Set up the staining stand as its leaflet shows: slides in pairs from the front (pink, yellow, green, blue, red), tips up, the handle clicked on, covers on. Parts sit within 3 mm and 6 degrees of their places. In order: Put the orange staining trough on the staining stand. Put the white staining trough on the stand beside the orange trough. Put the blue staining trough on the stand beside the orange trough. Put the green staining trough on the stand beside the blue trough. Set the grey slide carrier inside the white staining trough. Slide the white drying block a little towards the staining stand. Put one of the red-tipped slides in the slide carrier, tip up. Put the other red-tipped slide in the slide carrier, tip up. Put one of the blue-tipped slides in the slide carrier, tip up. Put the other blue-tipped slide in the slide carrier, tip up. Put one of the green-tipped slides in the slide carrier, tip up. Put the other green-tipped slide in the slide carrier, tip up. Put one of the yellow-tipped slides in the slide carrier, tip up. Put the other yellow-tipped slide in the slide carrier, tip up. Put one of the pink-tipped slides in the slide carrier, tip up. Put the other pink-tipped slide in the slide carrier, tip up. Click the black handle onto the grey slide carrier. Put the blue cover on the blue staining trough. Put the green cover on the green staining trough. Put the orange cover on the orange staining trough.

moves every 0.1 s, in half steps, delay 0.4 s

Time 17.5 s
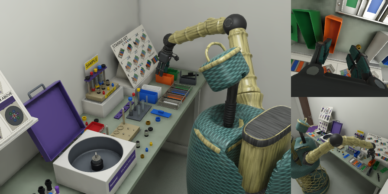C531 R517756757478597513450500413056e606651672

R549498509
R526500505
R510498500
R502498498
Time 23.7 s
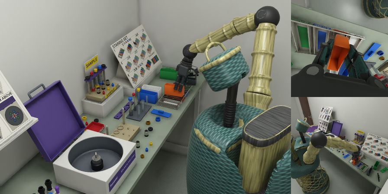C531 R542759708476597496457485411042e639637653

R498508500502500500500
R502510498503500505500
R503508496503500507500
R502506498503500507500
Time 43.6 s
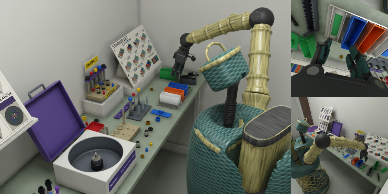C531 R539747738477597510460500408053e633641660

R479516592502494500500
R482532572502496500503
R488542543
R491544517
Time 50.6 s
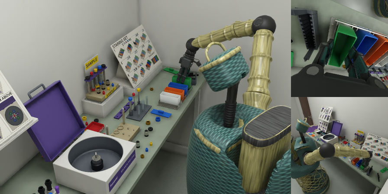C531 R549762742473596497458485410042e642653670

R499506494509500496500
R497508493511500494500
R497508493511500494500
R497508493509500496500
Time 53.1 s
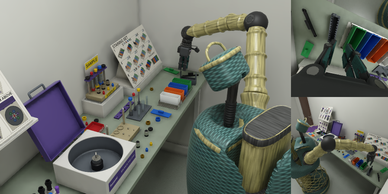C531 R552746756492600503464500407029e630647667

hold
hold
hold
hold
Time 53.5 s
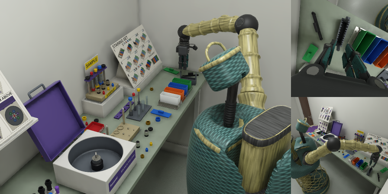C531 R553750763500600500467500406029e621652673

R500500500
R502500500
hold
R500500500
hold
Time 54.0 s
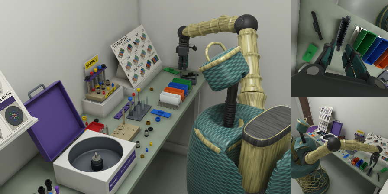C531 R552751763500600500467500406029e621653673

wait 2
R498522498
R498544498
R500550500
R500542500
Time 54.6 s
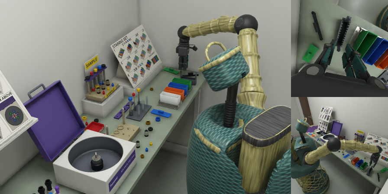C531 R553751764500600500467500406029e621653673

R500524498
R498506498
hold
R498498498500500500485
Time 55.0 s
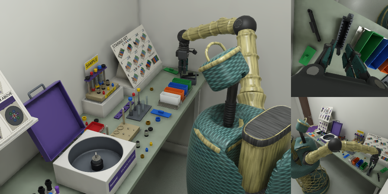C531 R552759764500600500467500406029e620655675

R498498500
hold
R500498498
R500498498500500500492
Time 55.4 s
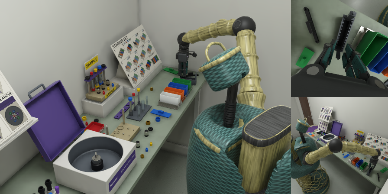C531 R552762763500600500467500406029e619656676

hold
hold
hold
hold
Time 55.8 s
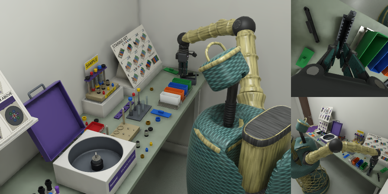C531 R552762763500600500467500406014e619656676

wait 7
R498462498
R499426496e512478482
R493402484e511470472
R485404471e504464466
R468422445496502499500e495458462
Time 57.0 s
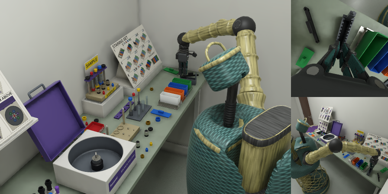C531 R552761763500600500467500406011e619656676

R458446421494504499500e491458462
R454470408494506499500e489462461
R451482403492506499500e487466463
R449488403492506499500e484468464
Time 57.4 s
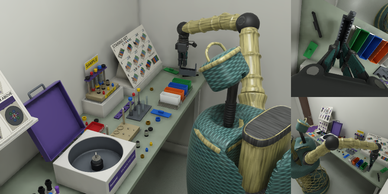C531 R550741759499600500467500406011e622649670

R447490403492504499500e484470466
R447490401492504499500
R447490401492504500500
R449490403494506501500
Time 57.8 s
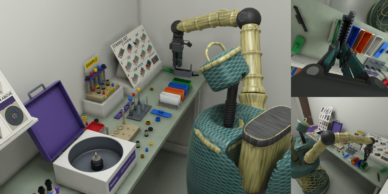C531 R539735739500600495463496407011e619640661

R451494405494506501500
R458514421494504499500
R472534444494502499500
R483548470
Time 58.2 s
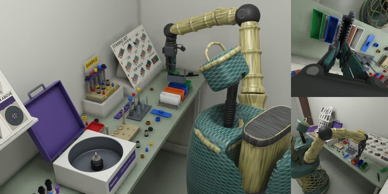C531 R528733717500600491459491409011e615634653

R494546489
R499528496e499510514
hold
hold
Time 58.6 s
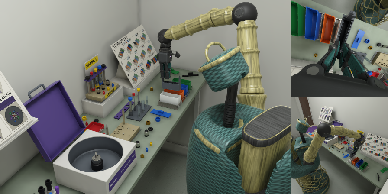C531 R520737702500599487457489410011e610630647

hold
hold
hold
R502500500
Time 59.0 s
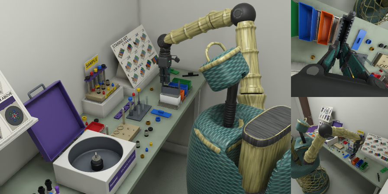C531 R520743701500599487457488411011e609631650

R502500502
hold
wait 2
R500502498
R498506500
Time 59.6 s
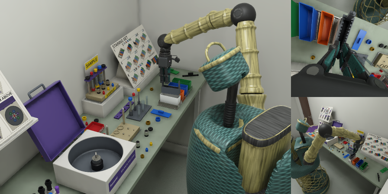C531 R520743702500599487457488411011e609631650

R498508500498502500500
R498508500
R500508500
R498506502
R495502505
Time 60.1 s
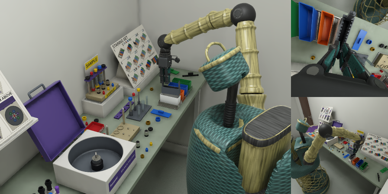C531 R520743702500599487457488411011e609632650

R495502503502500500500
R498506498504500499500
R500506492507500497500
R500506492508500500500
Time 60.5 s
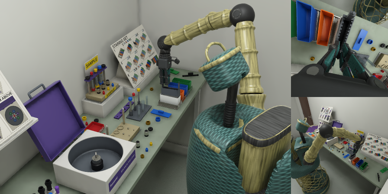C531 R519745702500599486456487411011e608633651

R501506492510500502500
R501506492508500501500
R501506492508500500500
R500508492508500500500
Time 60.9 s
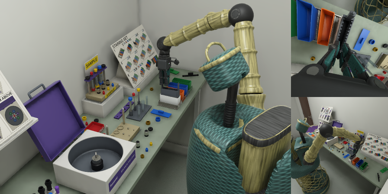C531 R519747702501599489456490411011e606632650

R501508494508500500500
R501508496
R500510498
R500510500
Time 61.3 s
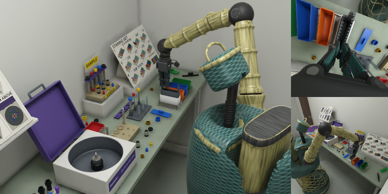C531 R519748700500600496456496410011e605629646

R500510500
R498510498
R498510498
R500510500
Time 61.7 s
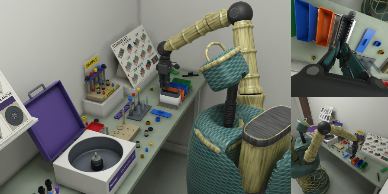C531 R519751700500600499456499410011e603628644

R500510500
R500510500
R500510500
R500510498
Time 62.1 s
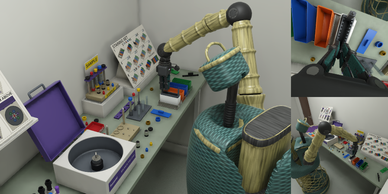C531 R519753699500600499456499410011e602629645

R500508498
R500508498
R498510500
R498510500
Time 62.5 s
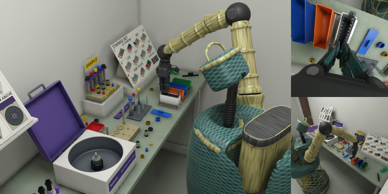C531 R519756700500600499456499410011e601630646

R500510500
R500508498500500500511
R500504498
hold
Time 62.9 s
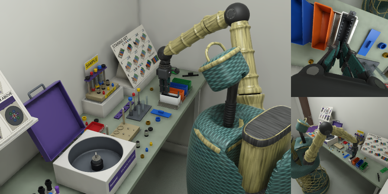C531 R519758700500600499456499410011e600630647

hold
hold
hold
hold
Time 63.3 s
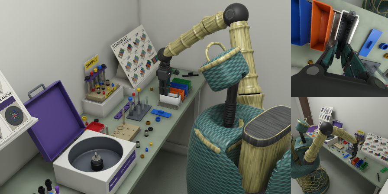C531 R519760700500600499456499410022e600631647

hold
hold
R498500500
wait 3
R498464498
R495430493
R480416476e520476467
R461420460502498500504
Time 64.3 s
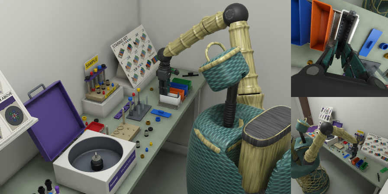C531 R519760700500600499456499410022e599631647

R448426452500498500500
R446428443498500502503
R446428441500500502500
R444432443500500500504
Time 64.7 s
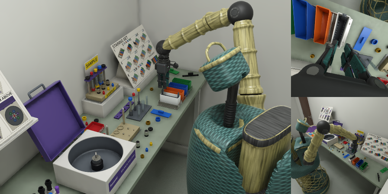C531 R517748697500600499456499410022e603627642

R431450442498500502500
R421472444494498501505
R419510454489496502500
R413540463487496504500e436530535
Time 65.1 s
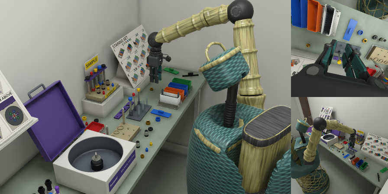C531 R504729684499600500457499410031e600622632

R411548465489498502503e429534531
R408542458492498500504
R408530450
R410522449498500502500
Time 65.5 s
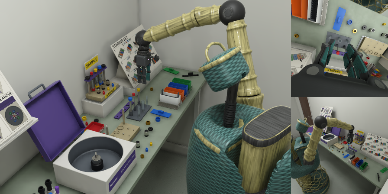C531 R486726672498600495459494409037e590622629

R412520447498500502500
R410520447496500501500
R406520446496500499503
R408520446
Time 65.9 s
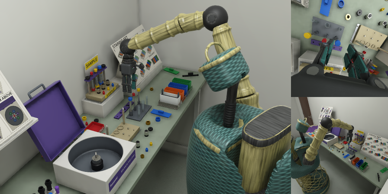C531 R466734663499599490460490409041e572628632

R410518447498500502500
R410518447498500502500
R410520447498500500500
R408520446498500500500
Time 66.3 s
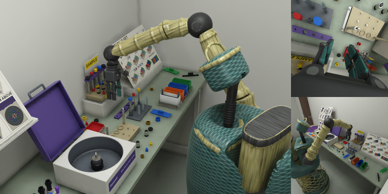C531 R448738653499599487460488409044e555635628

R410518447498500502503
R414518449498500502500
R417518452498500502500e439564499
R423518453498500502500e447566512
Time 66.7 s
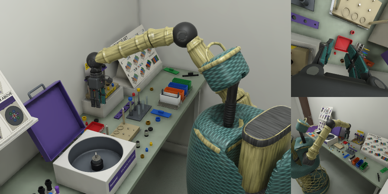C531 R425743639500599486460487409044e538644623

R438518460e456560516
R450516462e462550507
R459516470e469544504
R466514475e476540508
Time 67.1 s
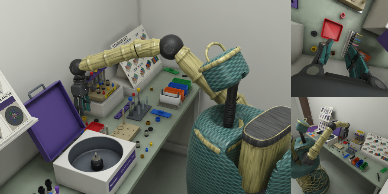C531 R406747628500599484460485410047e522657619

R482510486
R495502495
hold
R500500498
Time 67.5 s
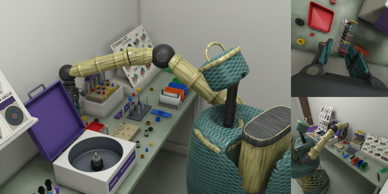C531 R395750620500599483460485410047e513669621

hold
hold
R502500502
R501500504
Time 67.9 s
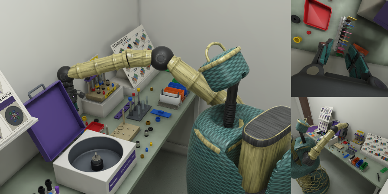C531 R394751619500599483460485410047e512672621

hold
hold
hold
R492510486498502498500
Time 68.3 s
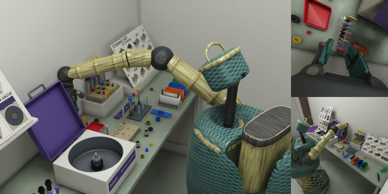C531 R394751619500599483460485410047e512672621

R486524475499502496500e480530498
R488538477501500496500e482534507
R494544489503500496500e486530508
R501548496505500497500e488526508
R499550496507500497500e493528513
